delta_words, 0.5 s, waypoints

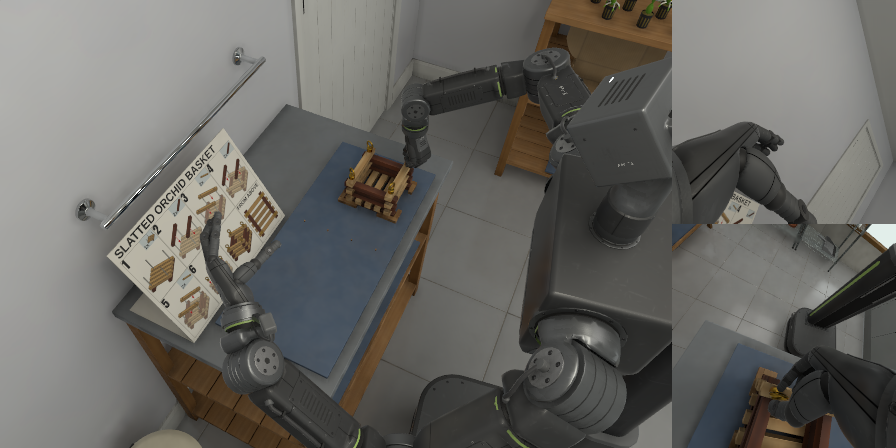R 190 1064 1028, -34 86 39, 58 52 -63, 5, tips 13 26 104, 13 52 105, 5 37 63, -8 34 55, -18 33 50. L -141 684 503, 37 -15 92, 90 30 -31, 81, tips 13 10 103, 18 -89 104, 3 -89 105, -11 -90 102, -24 -88 86. Base. Camera 1195, 0 80 60, 100 0 0

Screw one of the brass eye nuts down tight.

R left 2 down 2 near 2 tipnear 2 cw 70 tipleft 3 open 1t500500500i500500500m500500500r500500500l500500500 L right 1 tipaway 0 B501500500
